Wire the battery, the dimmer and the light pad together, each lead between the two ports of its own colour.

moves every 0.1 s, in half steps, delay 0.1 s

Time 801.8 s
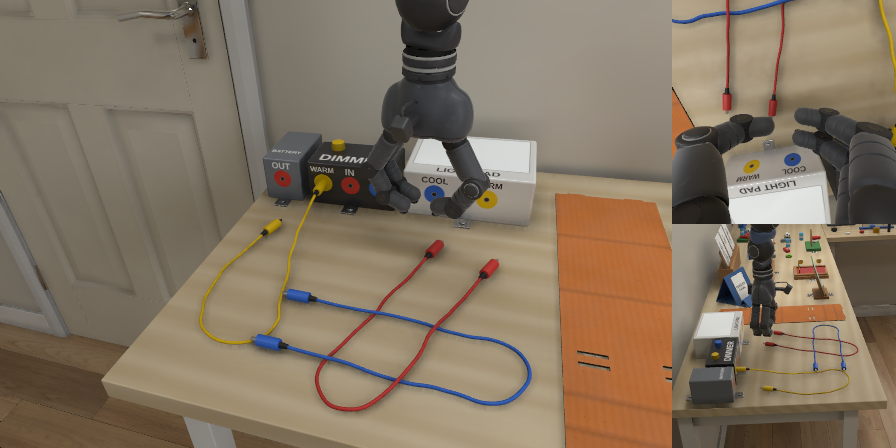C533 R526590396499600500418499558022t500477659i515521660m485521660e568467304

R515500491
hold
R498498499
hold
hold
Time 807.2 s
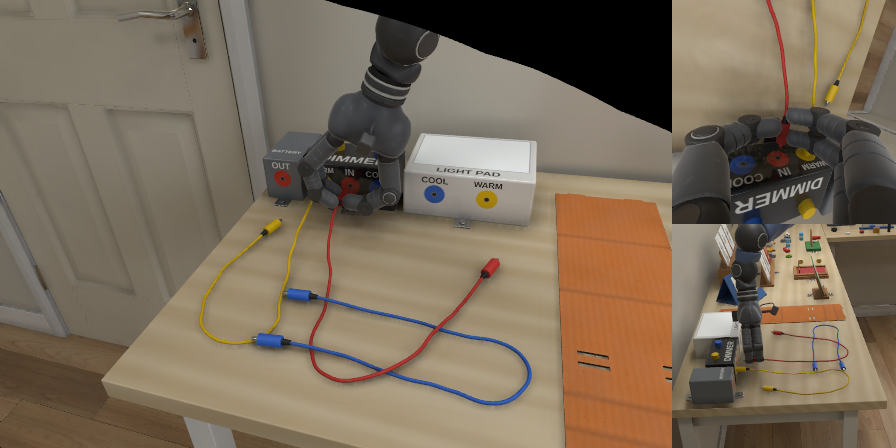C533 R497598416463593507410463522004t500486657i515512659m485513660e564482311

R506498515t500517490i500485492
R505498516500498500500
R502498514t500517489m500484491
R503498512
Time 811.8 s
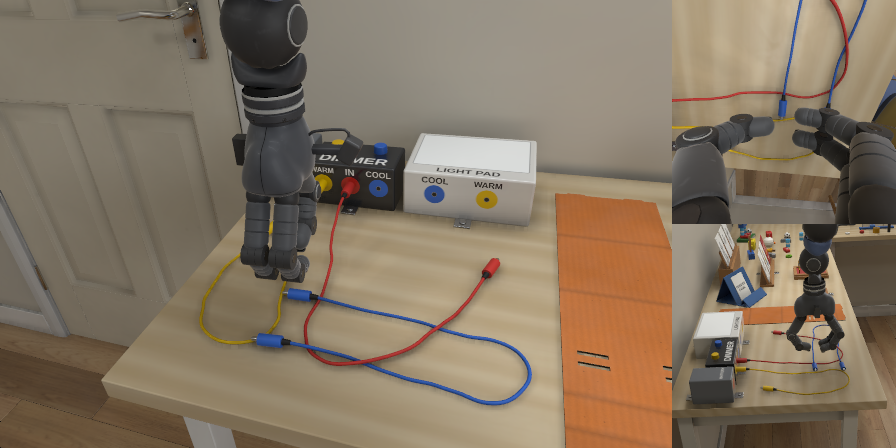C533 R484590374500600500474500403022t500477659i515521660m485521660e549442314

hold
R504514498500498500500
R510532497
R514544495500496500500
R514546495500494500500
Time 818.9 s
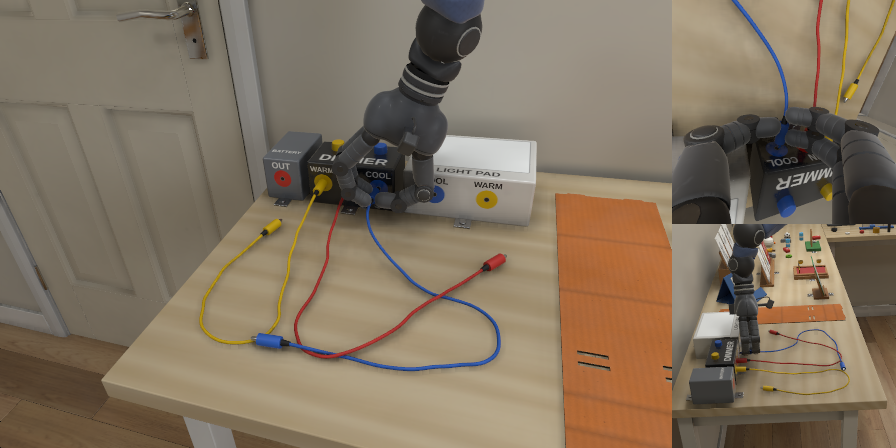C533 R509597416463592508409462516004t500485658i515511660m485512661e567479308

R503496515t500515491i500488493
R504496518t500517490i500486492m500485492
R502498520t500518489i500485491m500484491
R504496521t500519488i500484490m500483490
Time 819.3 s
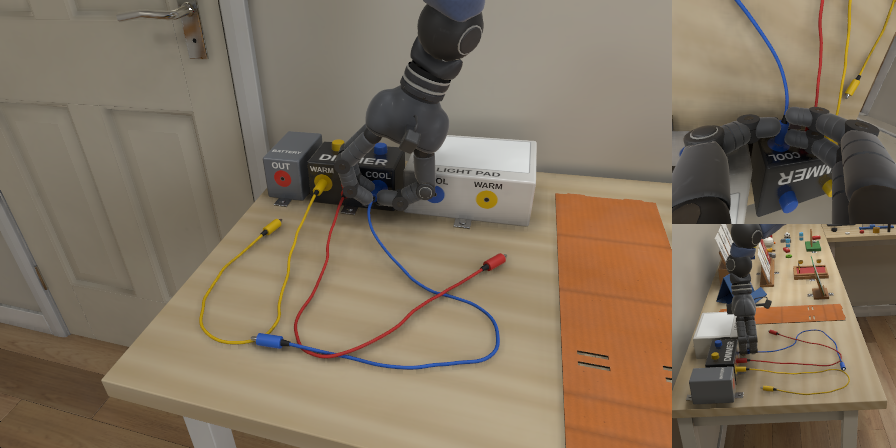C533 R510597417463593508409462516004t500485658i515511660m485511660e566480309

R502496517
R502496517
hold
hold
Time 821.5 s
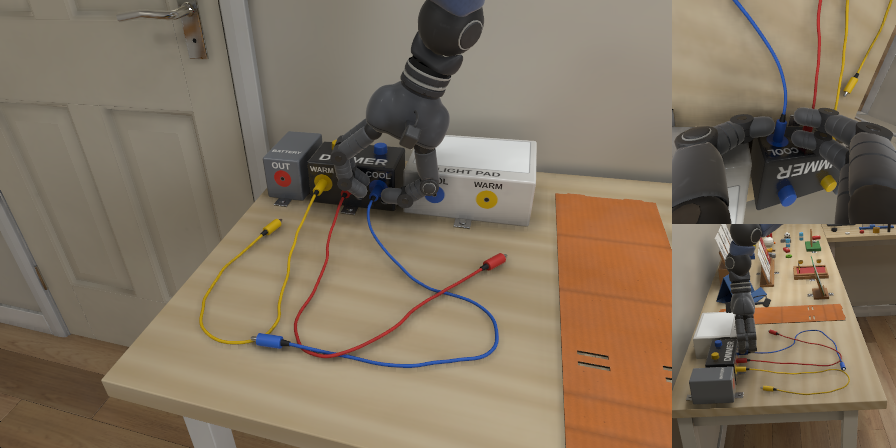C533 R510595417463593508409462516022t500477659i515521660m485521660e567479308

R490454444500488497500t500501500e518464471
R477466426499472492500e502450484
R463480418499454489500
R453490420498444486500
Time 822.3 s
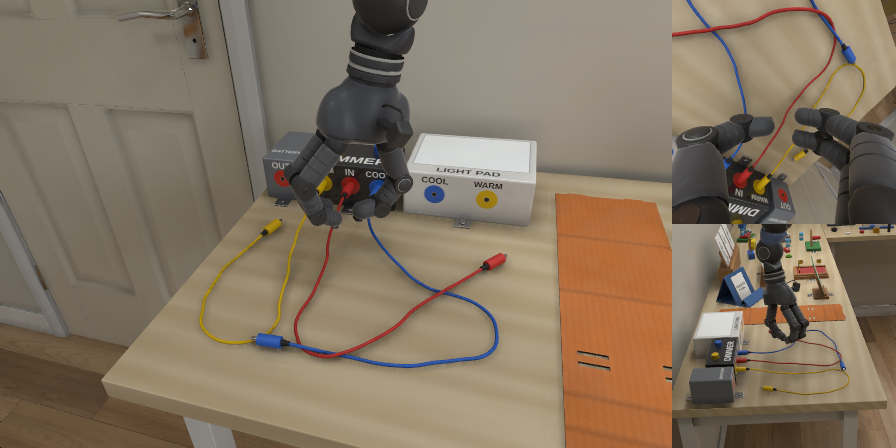C533 R498587387478597492411477459022t500477659i515522660m485521660e564459305

R452504435507440488500
R452502435509440489500e466460517
R453502433509440489500
R453502433510444490500
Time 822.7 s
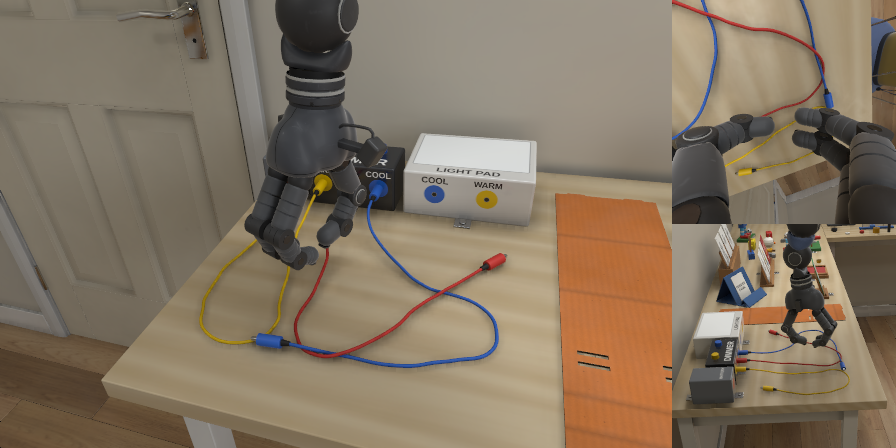C533 R488589373492599492438489423022t500477659i515522660m485521660e557449309

R453504433511448493500
R458502440508458496500
R464502449507468498500e490488503
R473500463504478498500
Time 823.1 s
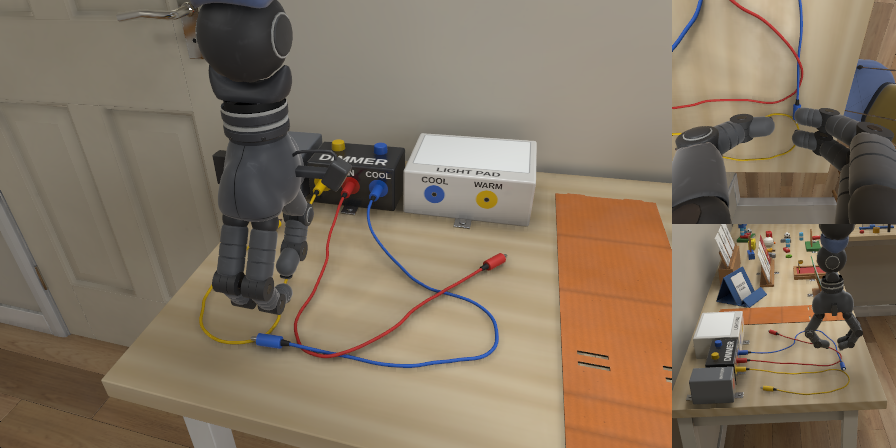C533 R479590360499600498469498405022t500477659i515522660m485521660e553443310

R481498475503486500500
R489498484
R495498494500498500500
hold
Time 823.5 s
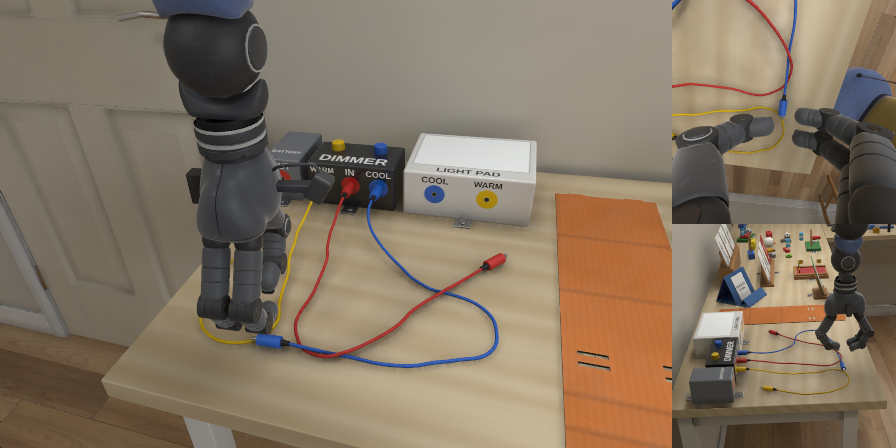C533 R476590355500600500478500403022t500477659i515522660m485521660e552441310

hold
hold
R501514498t500501499i500499500m500499500
R507532498t500507497i500495498m500495498
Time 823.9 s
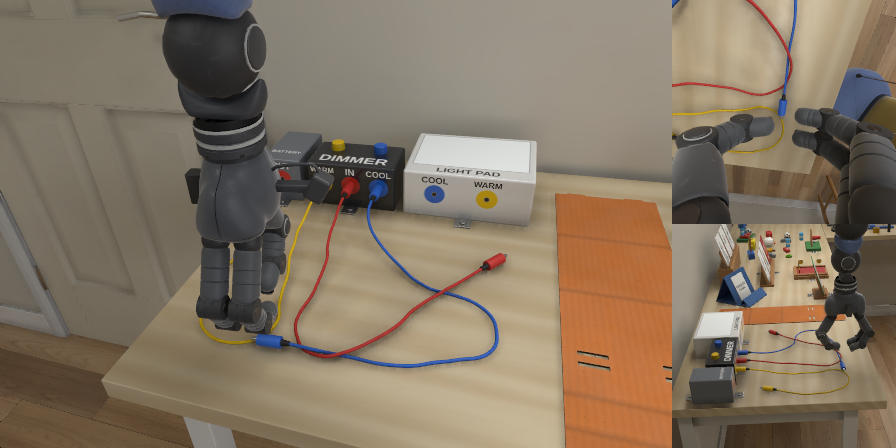C533 R476590355500600500478500402022t500477659i515521660m485521660e552441311

R508544499500502500500t500502499i500499500m500499500
R507548498500504500500t500507497i500494498m500494498e506538512
R504544498t500500501i500499501m500499501
R501536498t500505498i500495498m500495498
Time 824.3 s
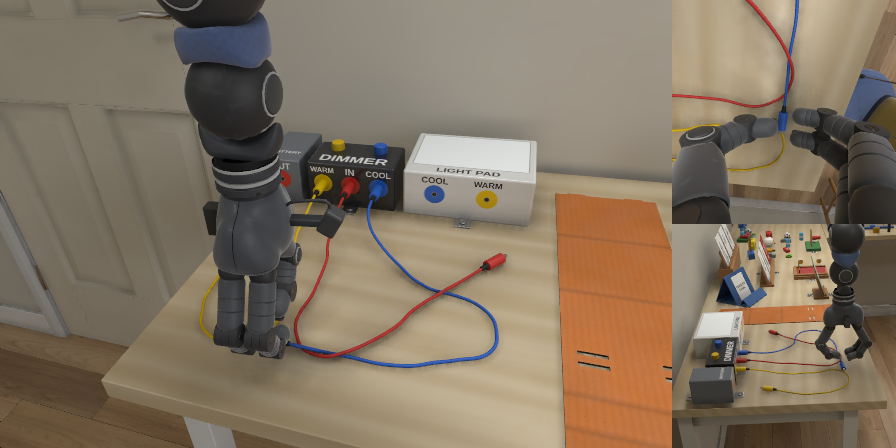C533 R478601355500600500476500403012t500483656i515518659m485517658e553448313

R501526498t500496503i500502502m500502502
R498518499
R497510500i500503502
hold
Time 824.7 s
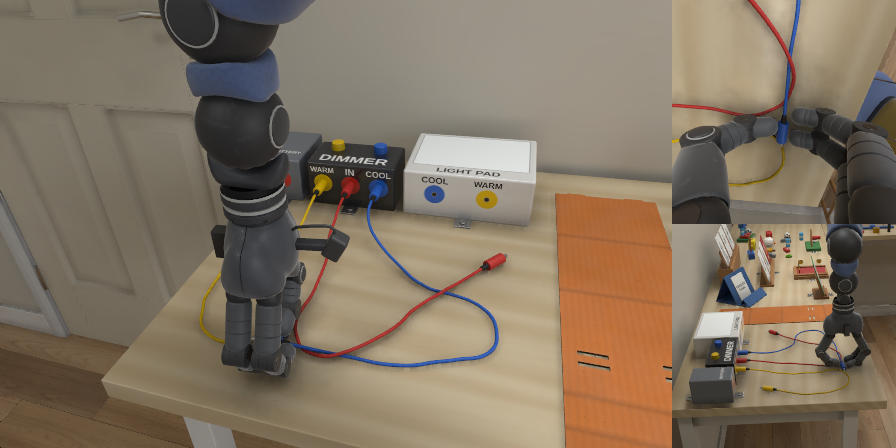C533 R479607355500600500476500403015t500480658i515518660m485518660e553453315

R498498499m500501500
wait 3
R497500500
R497502500
hold
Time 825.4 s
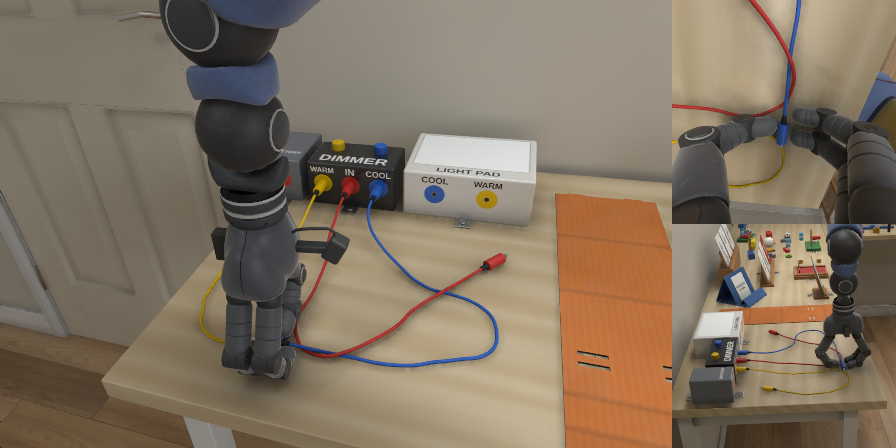C533 R479607355500600500476500403017t500480658i515519660m485519660e553454315

R497502500
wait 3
Rt500505500i500495500m500495500
hold
Ri500495500m500495500
R498502499t500498500i500495500m500500501
Ri500495500m500501500
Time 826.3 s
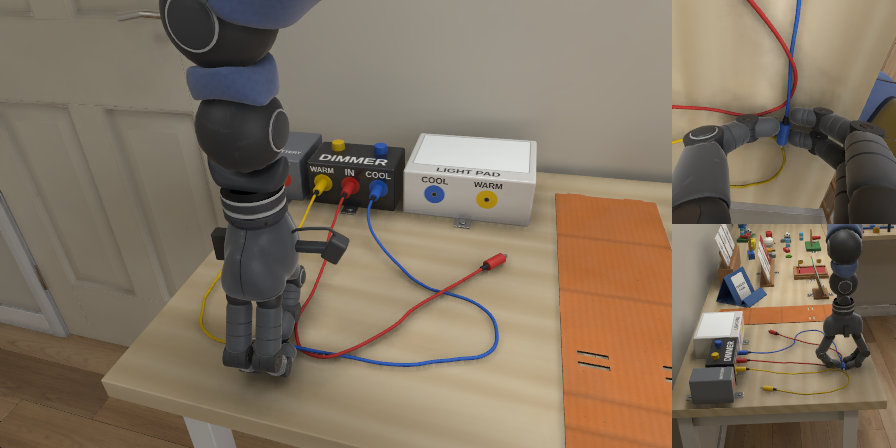C533 R479607355500600500476500403009t500484658i515515660m485515660e553454315

Rt500499500i500501500m500499500
Rt500506498i500497498m500495498
Rt500512494i500493495m500490495
Rt500516491i500488493m500487493
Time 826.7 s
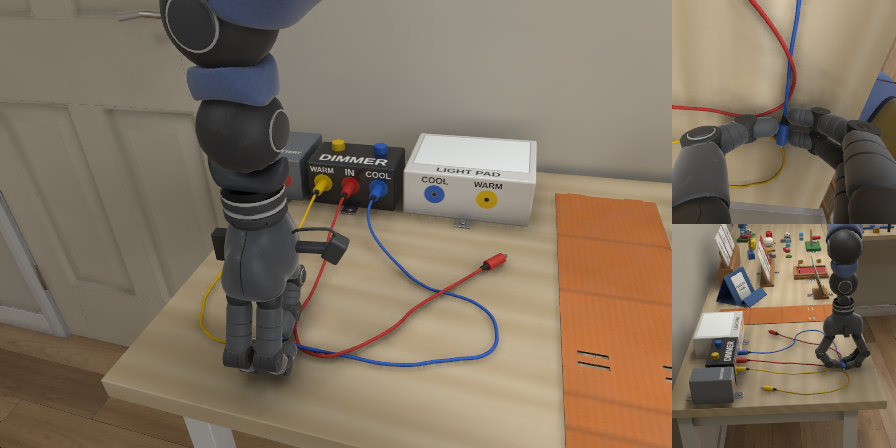C533 R479607355500600500476500403009t500483658i515512659m485515660e553454315

Ri500488494m500487494
R498492499
R500478503
R504458505501506498500t500514492i500488494e501468486
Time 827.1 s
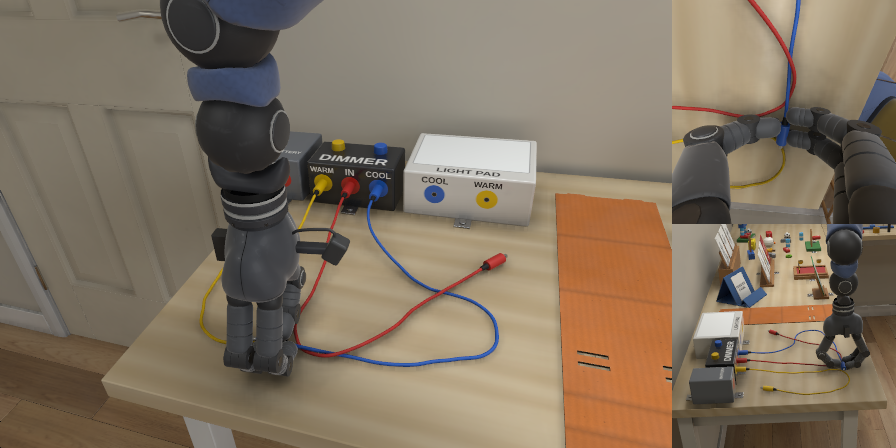C533 R479607355500600500476500403005t500485657i515512659m485513659e554454315

R508438509501518498500m500487493
R522434520498534499500
R545442540498550499500
R560460557498558499500e520490475
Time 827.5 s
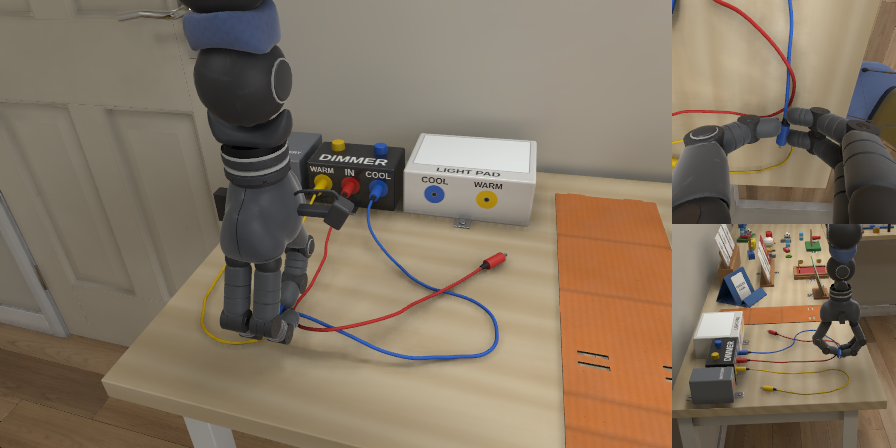C533 R482595357500600500463500407005t500485657i515512659m485513660e555446310

R566482562497562498500e515506487
R564498560497564498500e518524494
R564502558498566496500e517530498
R564500558500566497500e513526500
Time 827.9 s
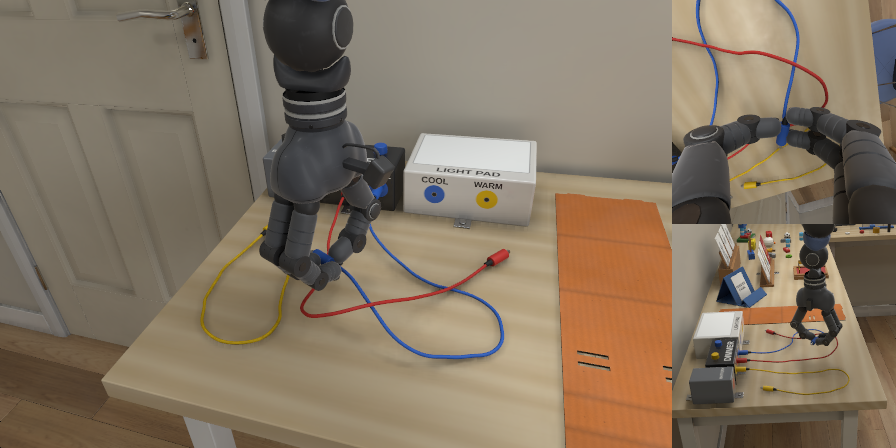C533 R496591370500600498425499434005t500485657i515512659m485513660e559447306

R563502556500564497500
R564502558500564497500
R569500561500564497500
R566504564498560499500e500532513
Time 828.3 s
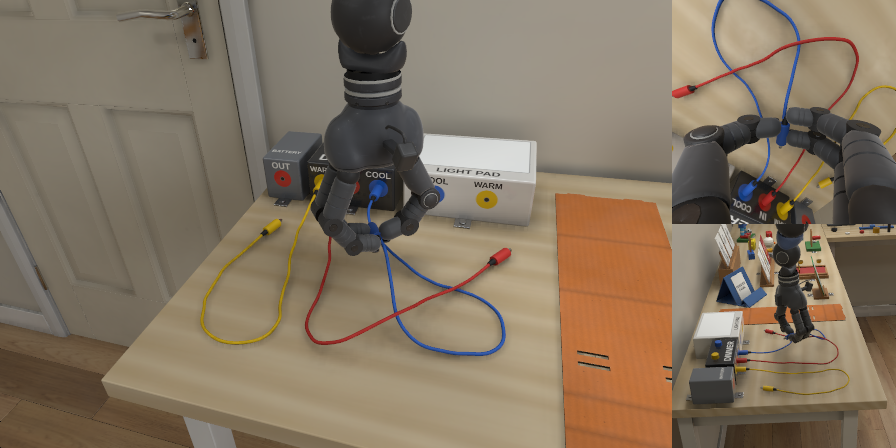C533 R511591383500600496402499478005t500485657i515512659m485513660e562453306

R561510565498554499500
R549514561500542497500
R537520554500526497500
R522520543501512498500
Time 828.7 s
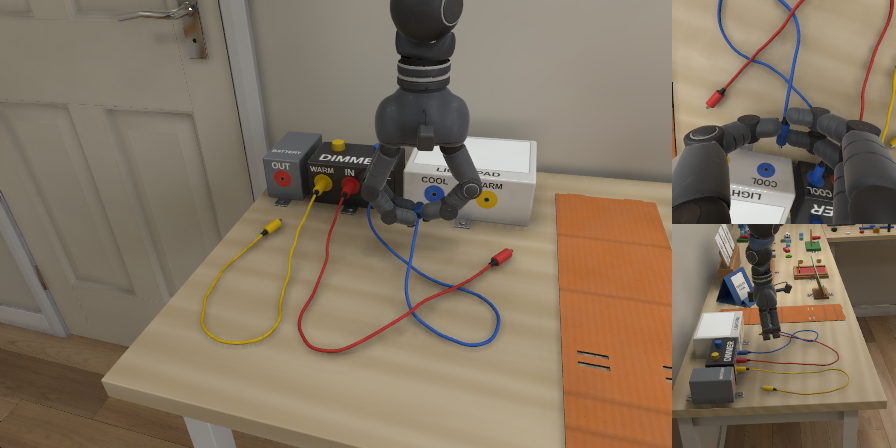C533 R524594397498600495402499519005t500485657i515512659m485513660e561460310

R512518530
R505508516
R499502507501500498500
R498500503
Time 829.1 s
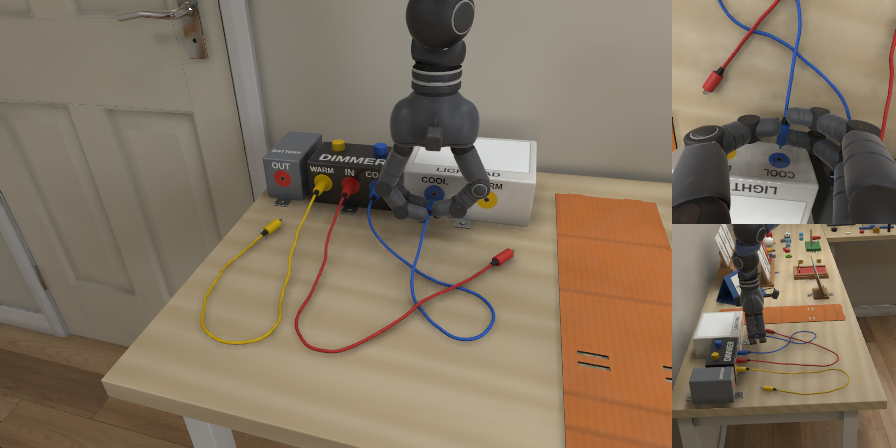C533 R529597404498600495403499524005t500485657i515512659m485513660e559465314

hold
hold
hold
R499496507503498500500t500517490i500486492m500485492
R502496514504496498500i500485492m500484492
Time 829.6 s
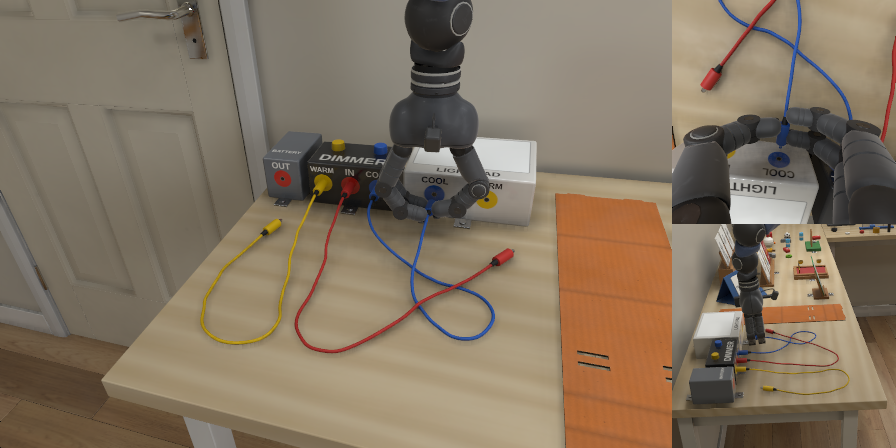C533 R529598405498600495403500524005t500485657i515512659m485513660e558465314

R503496515
R502498514m500484491
R500498513
R501498511
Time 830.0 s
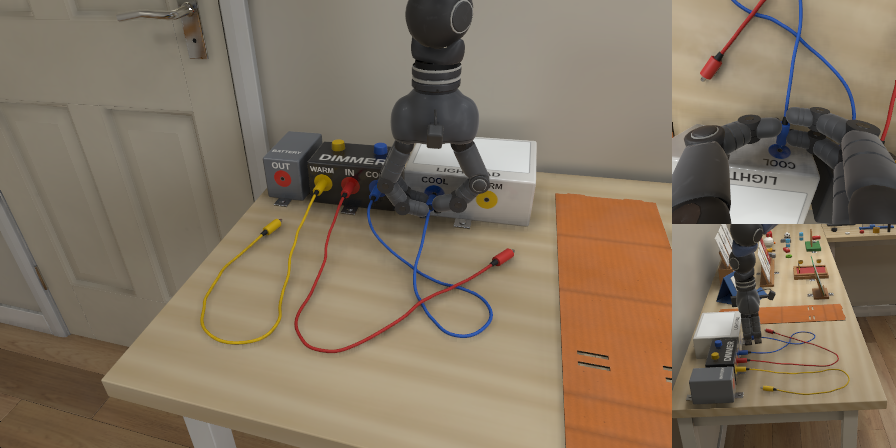C533 R530598408499600497403500523004t500486657i515511660m485513660e557465315

R503496512e490502510
R505496514
R503498515
R502498517
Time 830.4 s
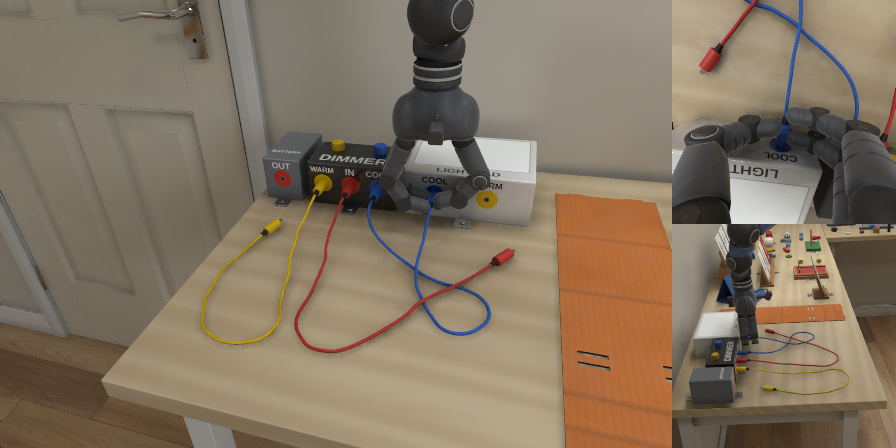C533 R530598410499600497403500523004t500486657i515512660m485513660e555465317

R503498515
R503496515
R502496517
hold
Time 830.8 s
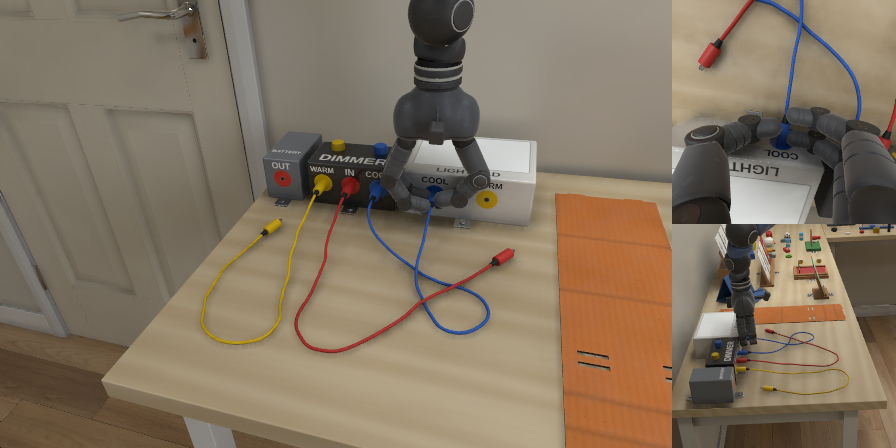C533 R531598411499600497403500523004t500486657i515512660m485513660e555466318

R503494515
hold
hold
R501496508
R497496500
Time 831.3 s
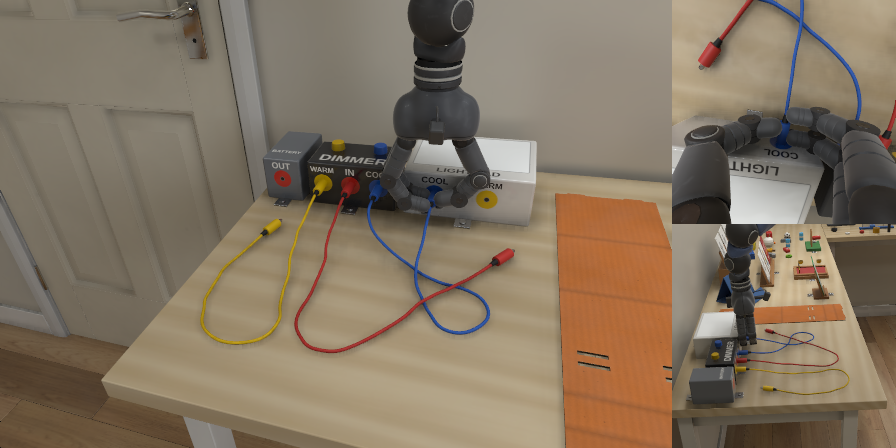C533 R531598411499600497403500523004t500486657i515512660m485513660e555466318

R496496499
R497496498
hold
hold
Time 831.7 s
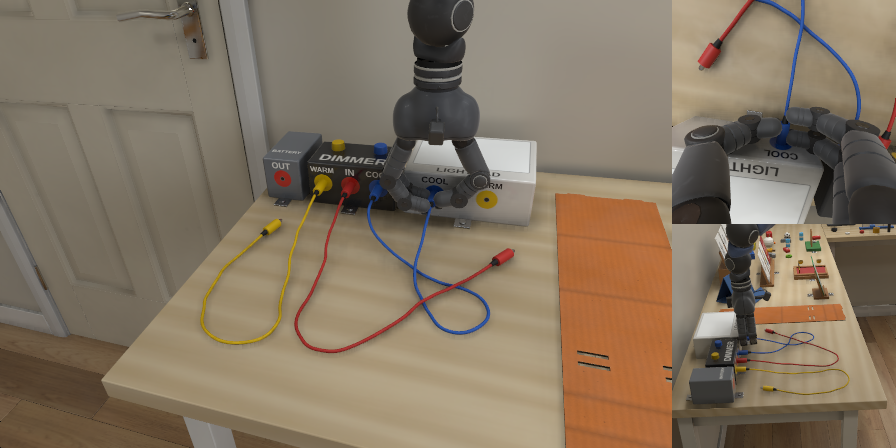C533 R531598411499600497403500523004t500486657i515512660m485513660e556466317

R496496499
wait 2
R497496500t500515491i500486492m500486492
R499496502t500506496i500495496m500494496
Rt500495501i500506499m500504499
R497494500t500491502i500509500m500508500
R496478495t500491502i500510500m500508500
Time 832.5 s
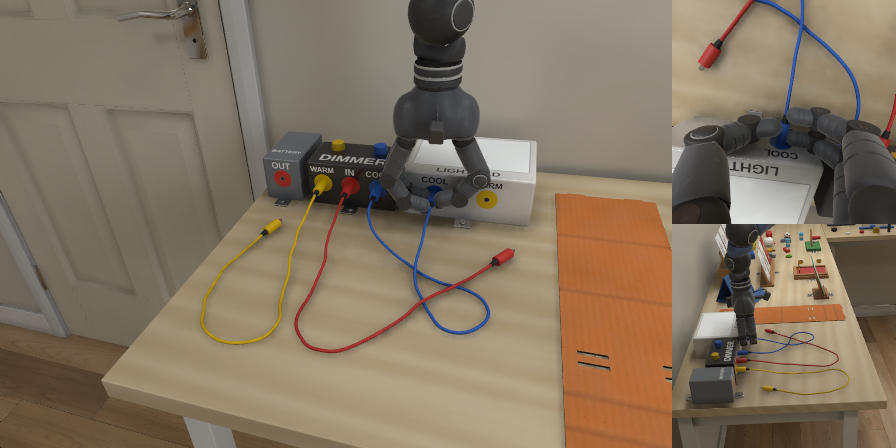C533 R531598411499600497403500523006t500485657i515513660m485514660e555466317

R497460485i500506501
R500450464500504500500t500498500m500502500e521470470
R505450448500512500500e533472457
R516466447500524500500t500501500e538486454
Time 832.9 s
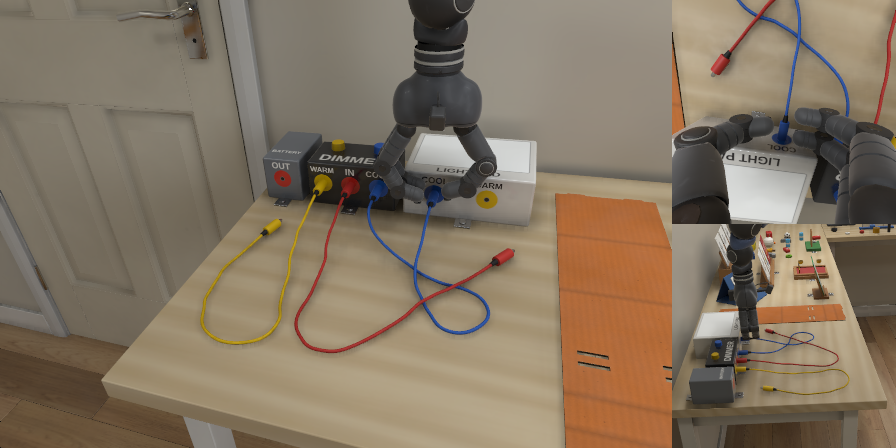C533 R531591407499600497403500524023t500476659i515521660m485522660e558461313

R528490454500532500500t500501500e539504457
R534502463501536498500
R533504470501536498500
R534502473500536500500
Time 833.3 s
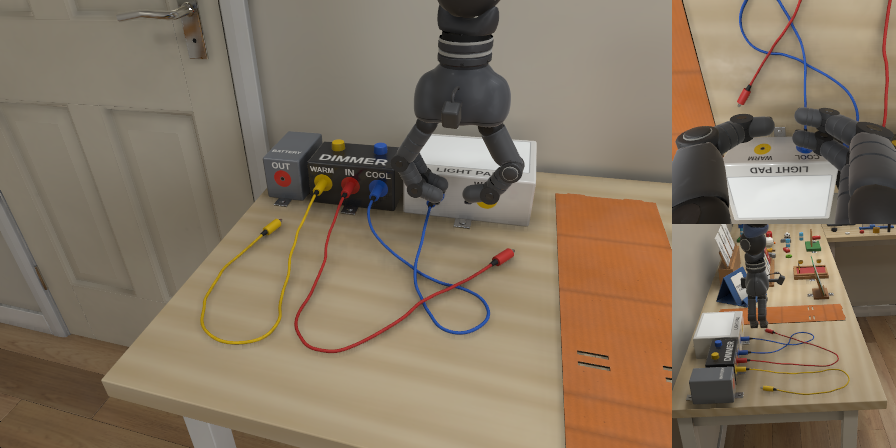C533 R536588397499600499410500544022t500477659i515522660m485522660e567459303

R537504473500536500500
R538506471501536498500
R538506471501534498500
R533504477500526497500e517510478
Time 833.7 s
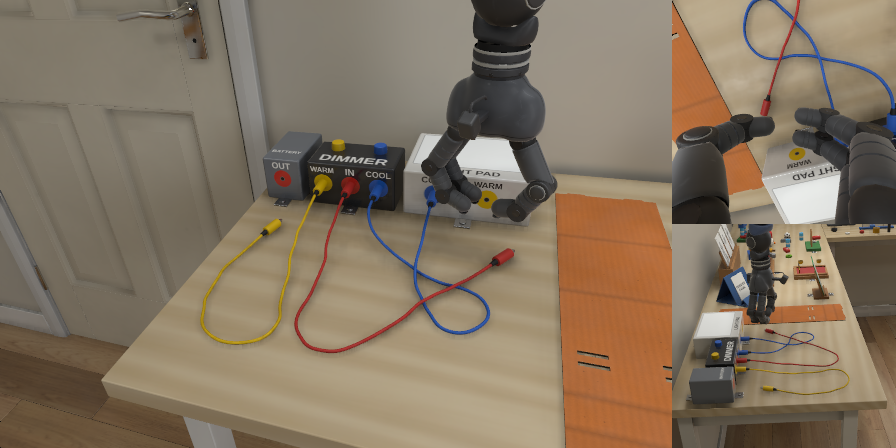C533 R545589391499600500426500567022t500477659i515522660m485522660e574463295

R522502484500516497500e509504489
R512500491500508500500
R505500494500504500500
hold
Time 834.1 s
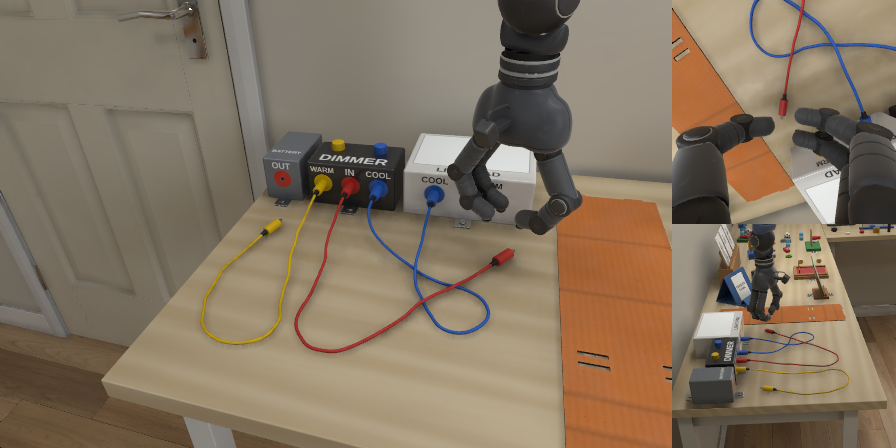C533 R551590388500600500436500577022t500477659i515522660m485522660e577464290

R497496500
hold
hold
hold
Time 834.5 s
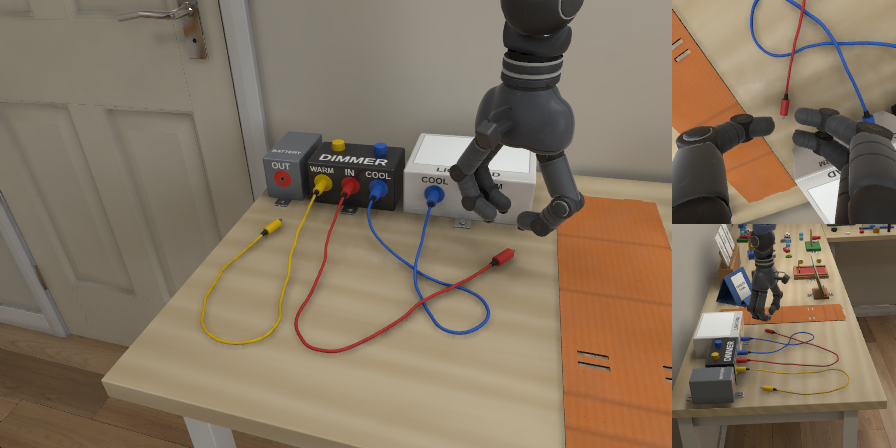C533 R551590388500600500437500578022t500477659i515522660m485522660e577464290

R495512496
R489528494
R488540493
R486544495
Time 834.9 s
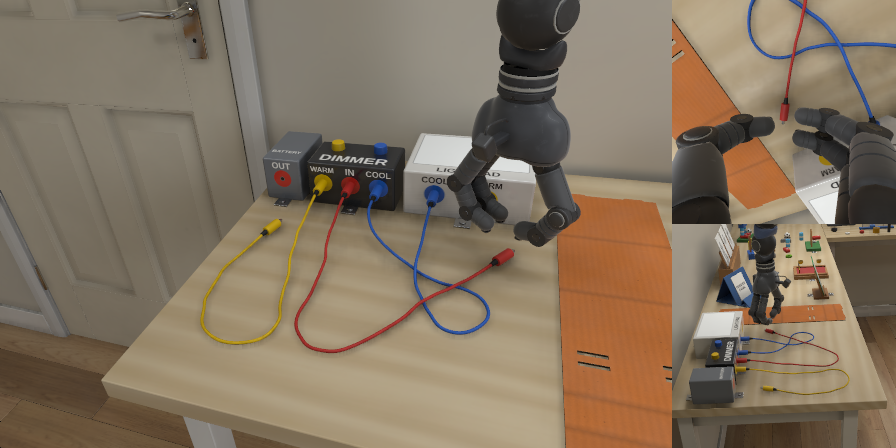C533 R550595387500600500437500578022t500477659i515522660m485522660e577466291

R489542494e499528512
R492534497
R495526496
R498518496
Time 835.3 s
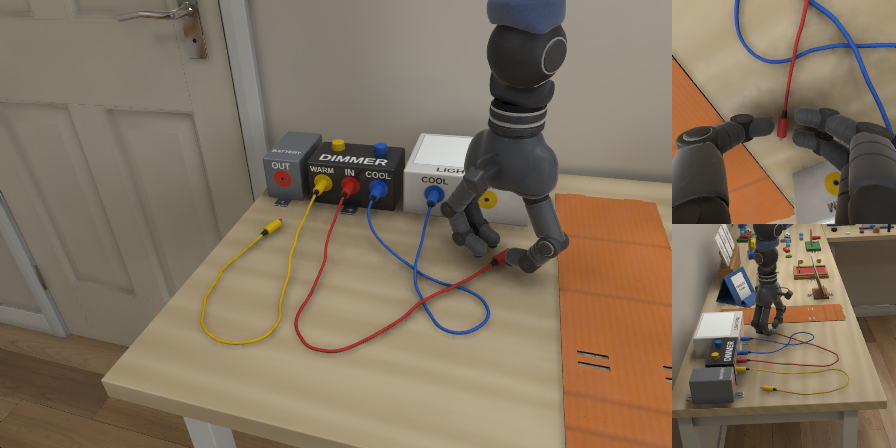C533 R548604386500600500437500578022t500477659i515522660m485522660e577471293

R502508491500502500500
R505500484500506500500
R510496477500510500500
R513496470500512500500
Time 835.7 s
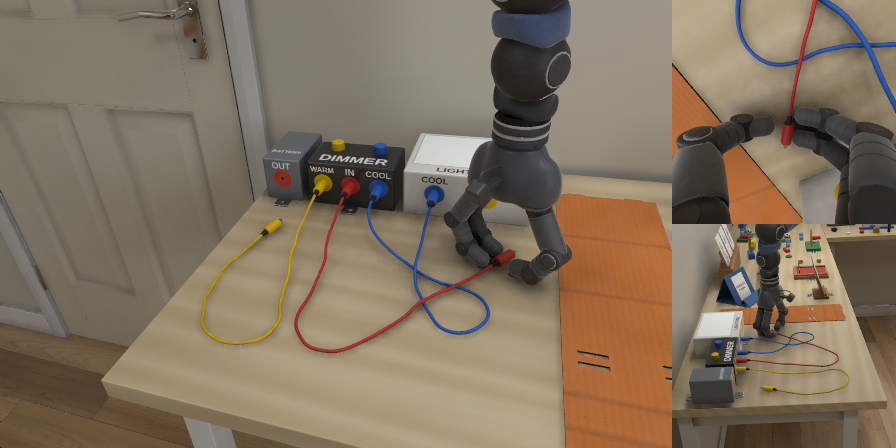C533 R550606384500600500439500579022t500477659i515522660m485522660e579473291

R515498468500512500500
R512498471500512500500
R510496477500510500500e510498480
R508496483500506500500e506500489
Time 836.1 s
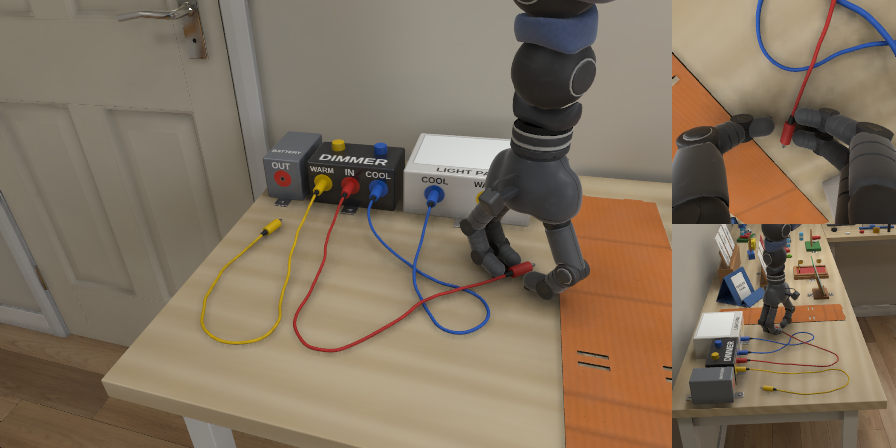C533 R553606377500600500447500585022t500477659i515522660m485522660e582474285

R503496490
hold
hold
hold
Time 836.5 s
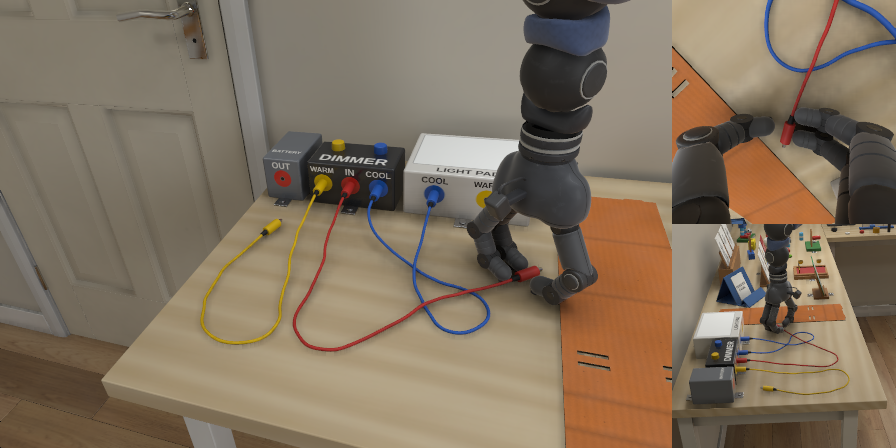C533 R554606376499600500448500586022t500477659i515522660m485522660e584473283

hold
hold
R496492505
R494484508
R492470507
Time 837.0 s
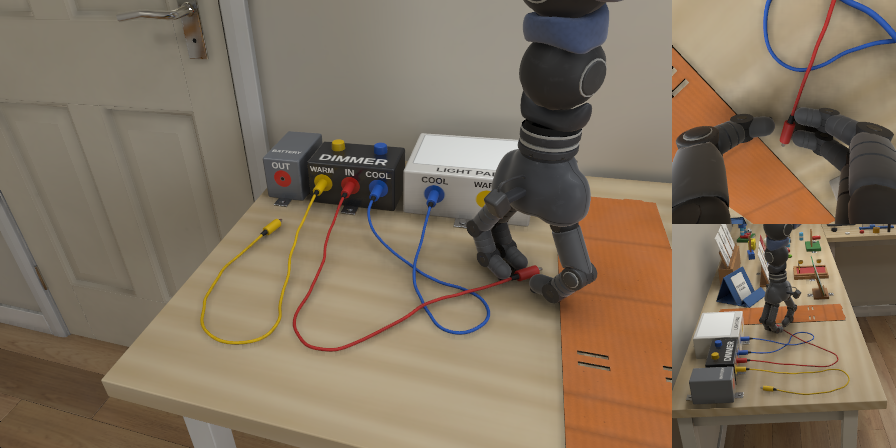C533 R554605376499600500448500586022t500477659i515522660m485522660e583473283

R491456505
R481442511
R465436519498496499500e482468519
R439448529498492499500e472468536
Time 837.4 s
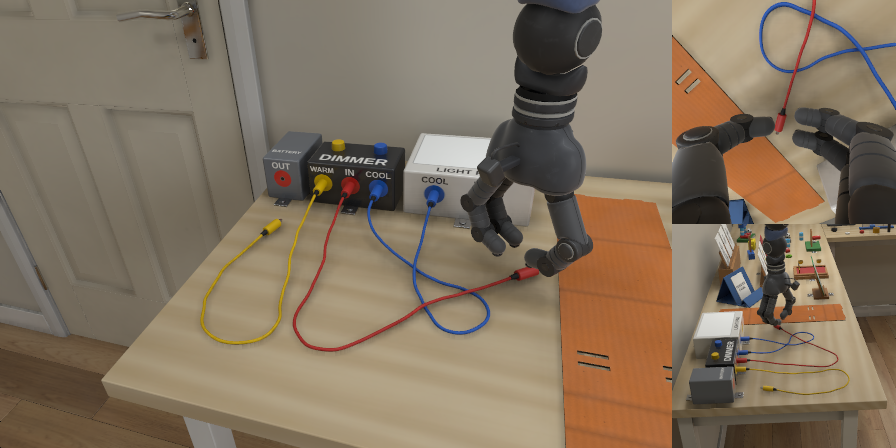C533 R551595379499600500448500585022t500477659i515522660m485522660e583469283

R418466537500488500500e464482553
R410478541500486500500e460494560
R408484540500484500500e458494561
R408486540500484500500
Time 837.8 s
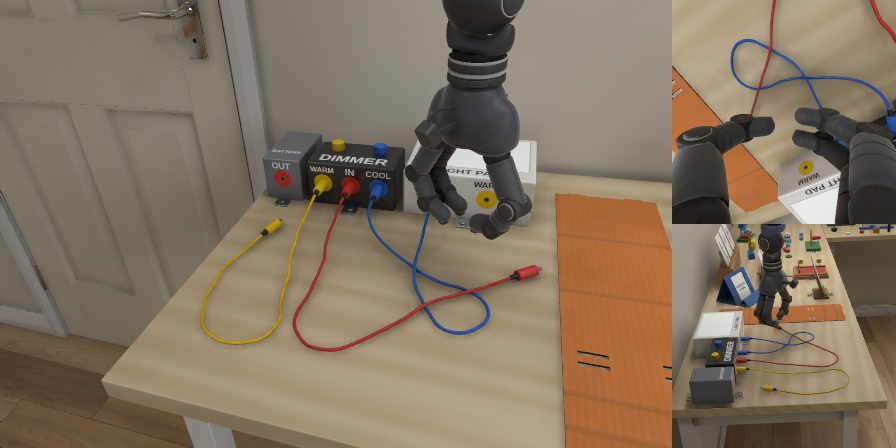C533 R534589387500600500440500580022t500477659i515522660m485522660e575463293

R407486541500482500500
R405492540500482500500
R405496540500482500500e448502561
R408500540502482501500e446502559
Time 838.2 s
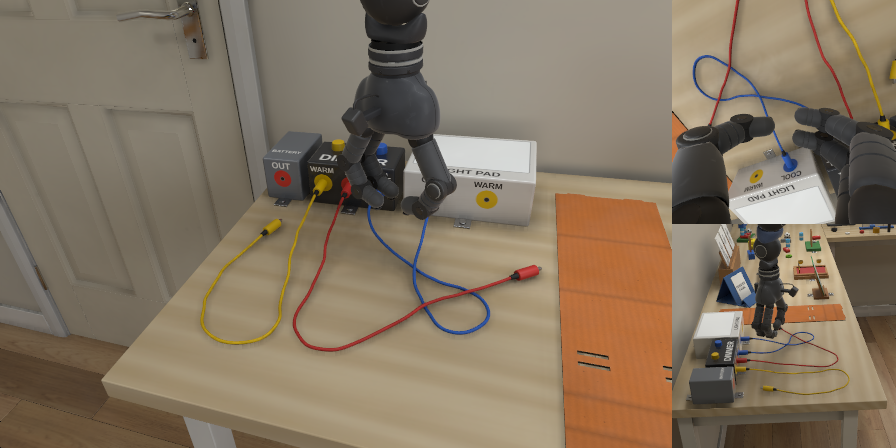C533 R513587396500600500430501571022t500477659i515522660m485522660e564462307

R408504540502482501500e443506560
R408506540500482500500e442512559
R408506540500484500500e437512558
R412506538502486501500e438510553
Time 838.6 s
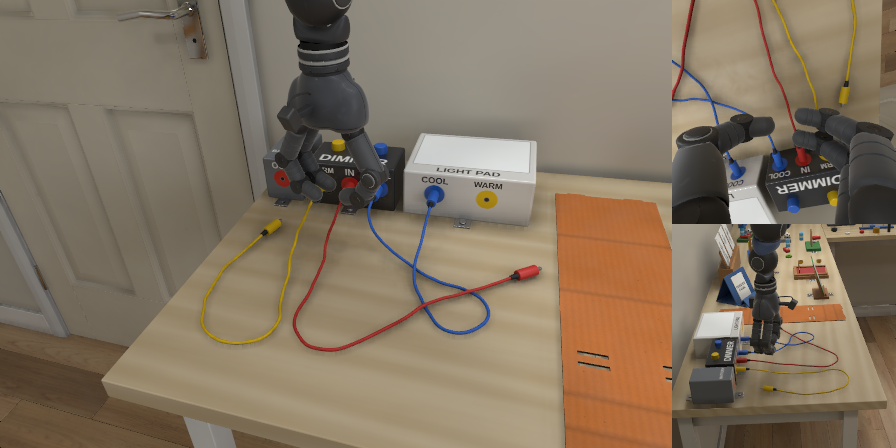C533 R494588405500600499421501561022t500477659i515522660m485522660e551462320

R420504534502488501500
R433502527500490500500
R444502523500494500500
R456500517502496501500
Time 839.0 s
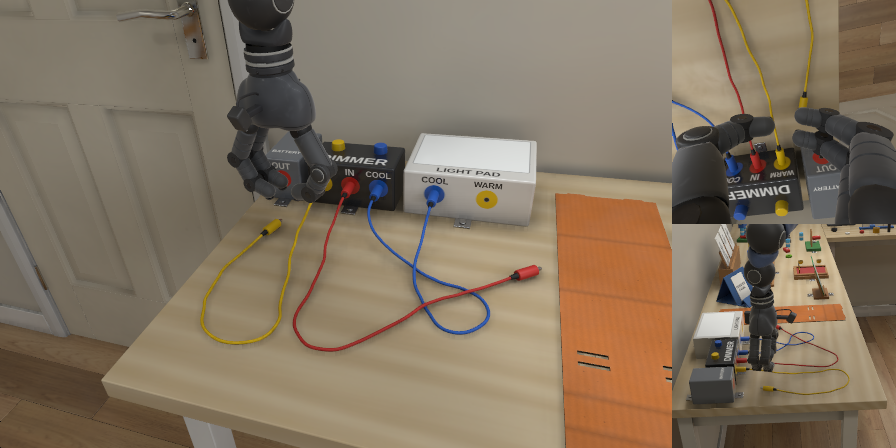C533 R478590412500600499416501554022t500477659i515522660m485522660e538464330

R470500512503496500500
R484500505
R492498501500500500500
hold
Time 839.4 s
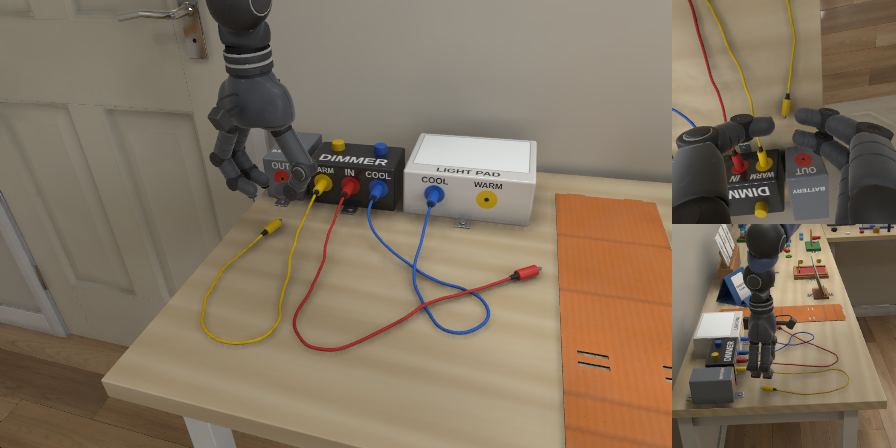C533 R472590414500600500415500552022t500477659i515522660m485522660e533465334

R497498500
hold
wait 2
R494514495
R491530493
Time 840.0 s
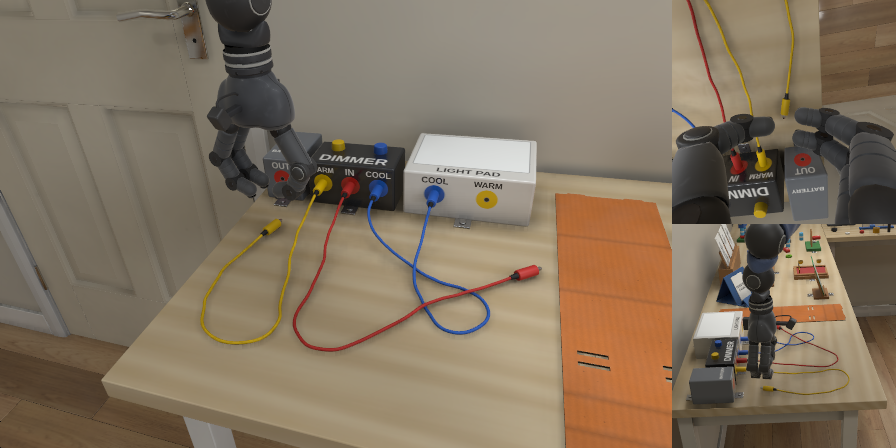C533 R472591414500600500415500552022t500477659i515522660m485522660e533465334

R489544489e495528509
R490548490
R491544493
R492536494
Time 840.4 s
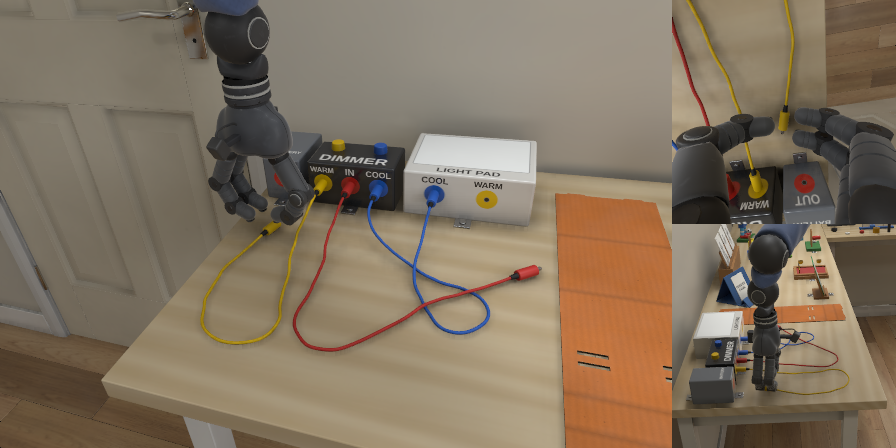C533 R470601412500600500415500552022t500477659i515522660m485522660e533470335

R495528496
R498518499
R498508499
R498502499
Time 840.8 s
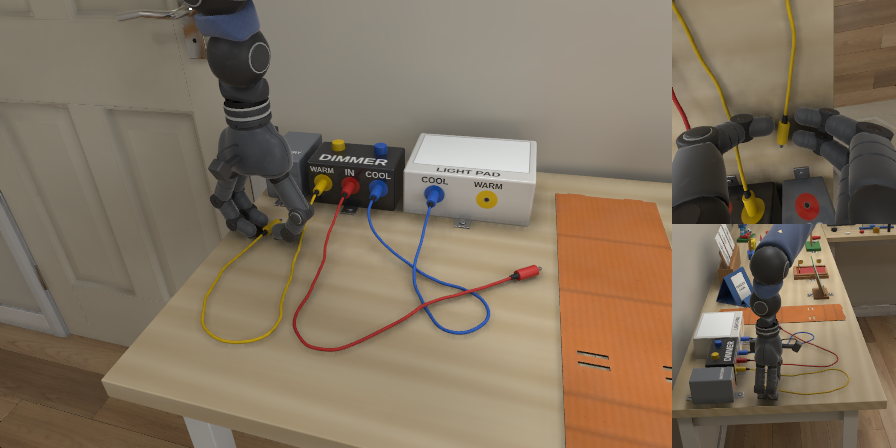C533 R470606412500600500415500552022t500477659i515521660m485522660e533475336

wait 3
Rt500504500i500495500m500495500
hold
Rt500504500i500495500
Rt500503500i500495500m500496500
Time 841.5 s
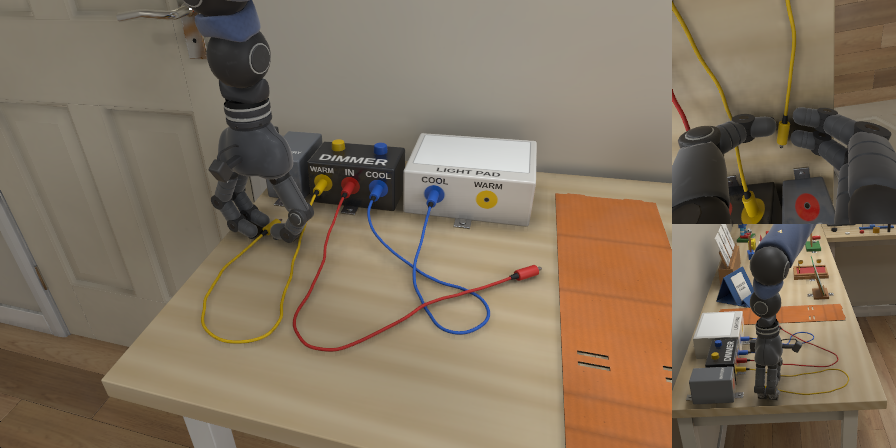C533 R470606412500600500415500552016t500480658i515518660m485518660e533475336

Rt500503500i500495500m500496500
Rt500503500m500496500
Rt500500501i500495500m500496500
Rt500499500i500500501m500500501
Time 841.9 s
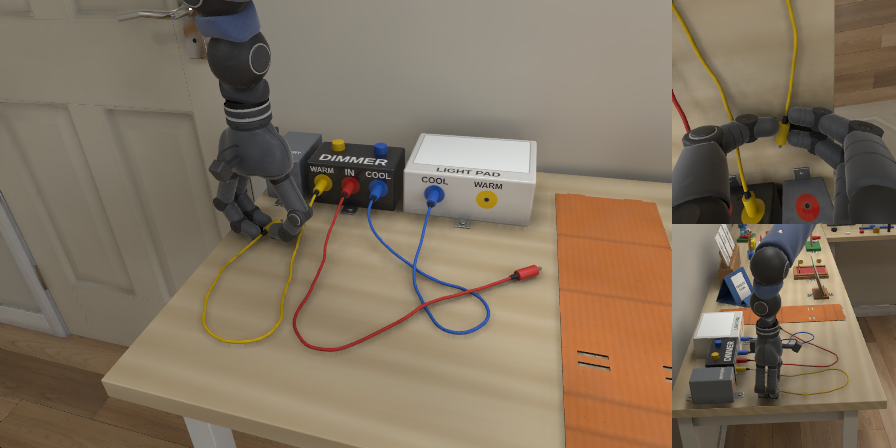C533 R470606412500600500415500552009t500483658i515513660m485515660e533475336

Rt500506497i500495498m500495498
Rt500513493i500491495m500490495
Rt500517490i500487492m500487493
Ri500487493m500487493
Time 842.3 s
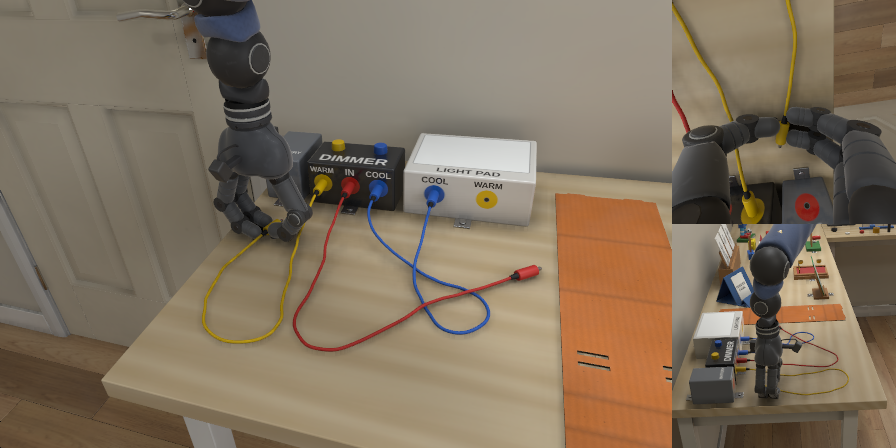C533 R470606412500600500415500552006t500484658i515512660m485513660e533475336

R498492499
R501478498
R508456496i500487493
R518434494500498500500e512456484
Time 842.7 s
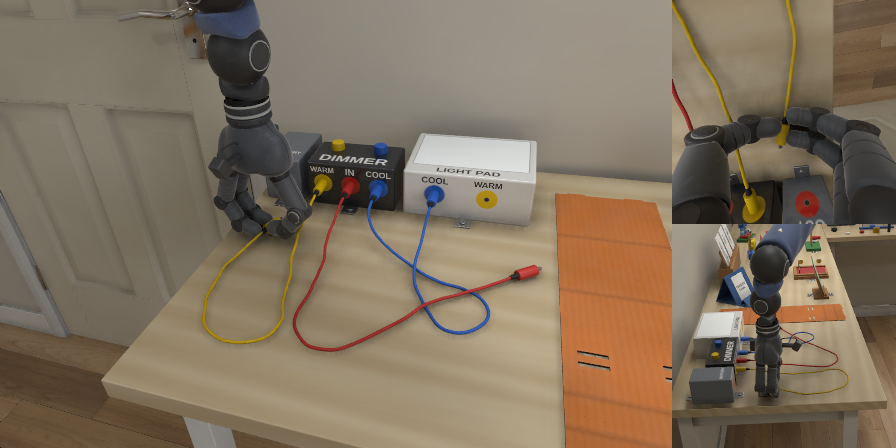C533 R470605412500600500415500552004t500486657i515511659m485513659e533474336

R537430488498494499500
R566444480497490500500
R589466473497490500500
R601486472497488500500e553482455
